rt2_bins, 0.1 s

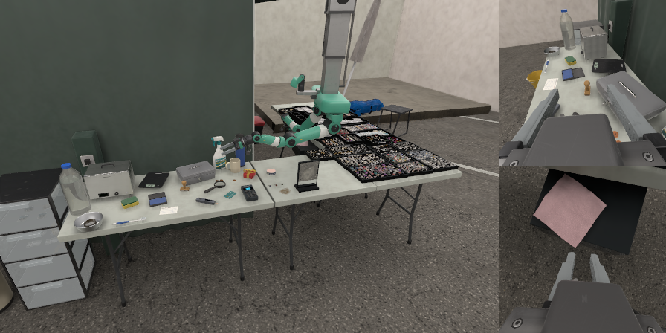R 158 -585 752, -38 -18 -91, -38 92 -2, 25. L 739 357 1023, 92 19 -34, 21 -98 0, 80. Base. Camera 504 2112 1814, 3 -89 -46, -100 -3 0

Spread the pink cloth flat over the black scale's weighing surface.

0 119 124 126 129 127 114 177 128 128 128 128 128 128 0 128 128 128
